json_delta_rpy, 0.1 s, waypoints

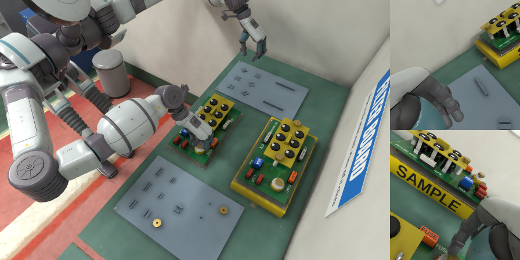R 764 -1 871, 4 0 -100, 100 -1 4, 8, tips 15 38 153, 29 76 155, 9 56 86. L 726 486 975, 1 -1 -100, -100 0 -1, 29, tips 22 -33 153, 34 -82 155, 9 -83 154. Base. Camera 1031 -477 1721, -31 50 -81, 84 54 2

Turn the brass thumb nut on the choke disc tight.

{"right": {"position": {"x": -0.4, "y": 0.1, "z": 0.0}, "rotation": {"roll": 0.0, "pitch": 0.9, "yaw": 0.0}, "grip": 0.00, "thumb": {"thumb_x": 6.7, "thumb_y": -0.8, "thumb_z": 0.3}, "index": {"index_x": -5.9, "index_y": 1.9, "index_z": 0.1}, "middle": {"middle_x": 0.0, "middle_y": 0.0, "middle_z": 1.0}}, "left": {"position": {"x": -0.7, "y": -0.6, "z": 0.3}, "grip": 0.25, "thumb": {"thumb_x": 0.1, "thumb_y": -0.1, "thumb_z": 0.4}, "index": {"index_x": 0.0, "index_y": -0.1, "index_z": 0.0}, "middle": {"middle_x": 0.0, "middle_y": 0.4, "middle_z": 0.0}}, "base": {"forward": 0.0, "left": -0.2, "turn_left": 0.0}}
